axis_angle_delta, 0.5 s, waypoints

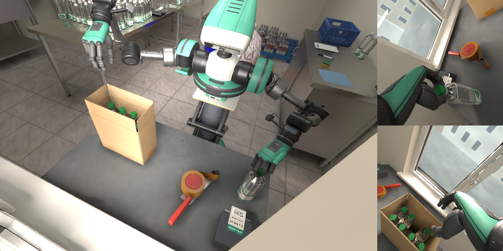R 514 -339 455, 11 12 -99, 96 23 14, 54, tips 15 13 124, 24 82 125, 6 82 125, -10 41 66, -22 39 60. L 529 318 214, 24 15 -96, -76 64 -9, 21, tips 15 -29 124, 24 -63 125, 6 -66 125, -10 -41 63, -21 -39 57. Base. Camera 973 163 792, -66 -23 -72, -40 91 8

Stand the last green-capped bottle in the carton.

right position: 0.0 0.0 0.0; rotation: -0.10 -0.99 0.09 0.6; gripper: 5.4; thumb: -0.1 0.0 0.0; index: 0.0 0.1 0.0; middle: 0.0 0.0 0.0; ring: 0.0 0.0 0.0; little: 0.1 0.0 -0.1
left position: 0.0 0.0 1.1; gripper: 0.6; thumb: 0.4 -3.4 -1.5; index: -0.3 1.7 -0.6; middle: -0.1 2.0 -0.9; ring: 0.0 -0.1 -0.5; little: 0.0 -0.1 -0.4
base: 0.0 0.0 0.0
